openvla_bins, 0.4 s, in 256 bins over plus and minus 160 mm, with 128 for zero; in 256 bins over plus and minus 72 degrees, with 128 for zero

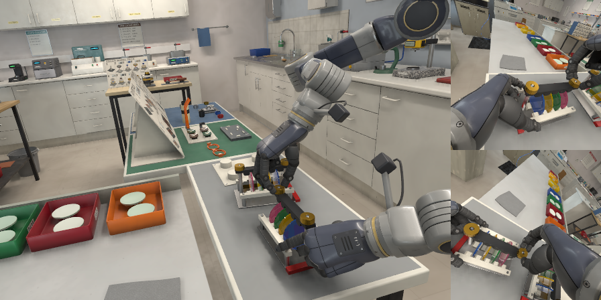R 113 76 660, 9 93 35, -98 13 -12, 14, tips 8 32 123, 23 61 124, 6 61 123, -10 43 56, -22 42 51. L 151 174 577, -16 36 92, 96 -16 23, 61, tips 16 4 125, 17 -99 126, 6 -45 63, -11 -43 56, -22 -42 51. Base. Camera 1274, -8 -93 -35

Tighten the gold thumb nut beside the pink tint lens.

128 129 128 129 142 133 0 130 128 127 128 128 128 128 128 128 128 128 128 128 128 128 128 128 128 128 128 128 122 128 128 128 128 128 128 128 128 128 128 128 128 128 128 128 128 128 128
